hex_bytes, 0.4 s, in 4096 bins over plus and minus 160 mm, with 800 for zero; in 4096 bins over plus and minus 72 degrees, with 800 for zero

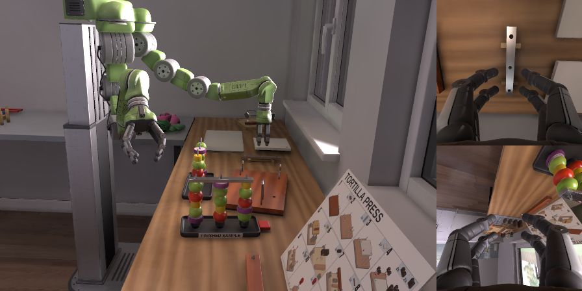R -194 338 996, 24 72 -65, 94 0 34, 44, tips 18 -30 147, 18 30 147, -18 30 146, -18 -30 147. L 217 485 1673, 0 100 0, 3 0 100, 38, tips 19 27 147, 18 -27 146, -18 -27 146, -18 26 147. Base. Camera 585, 1 29 96, 100 -2 0

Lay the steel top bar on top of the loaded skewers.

800800800800800800A60800800800800800800800800800800800800804823ACE800800800B35800800800800800800800800800800800800800800800
